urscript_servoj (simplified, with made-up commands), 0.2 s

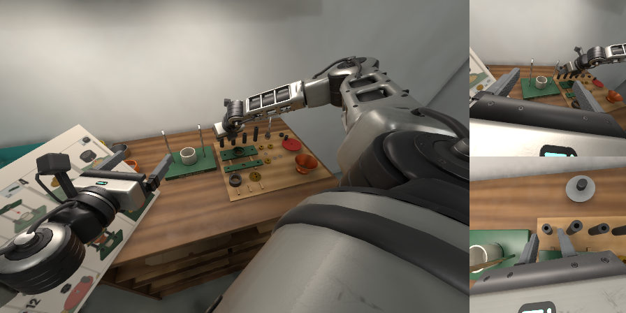R joints 92 67 -117 97 -127 45 67, 532 -409 78, 55 -16 -82, -28 -96 0, 38. L joints 85 29 -106 124 -13 -47 -82, 431 -88 241, 63 -76 -17, -77 -64 0, 106. Torso joints 401. Base. Head -44 44. Camera 99 -57 498, 52 -50 -69, -70 -72 0
right: servoj([1.6068, 1.1712, -2.0377, 1.6885, -2.2244, 0.7917, 1.1678])
right: rq_move(168)
left: servoj([1.4786, 0.5034, -1.8530, 2.1706, -0.2278, -0.8181, -1.4227])
left: rq_move(10)
set_torso([0.401])
set_base([0.000, 0.000, 0.0000])
set_head([-0.7685, 0.7677])

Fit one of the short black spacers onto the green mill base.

right: servoj([1.5527, 1.1211, -2.0355, 1.6121, -2.2493, 0.7415, 1.1908])
set_base([0.000, 0.000, -0.0002])
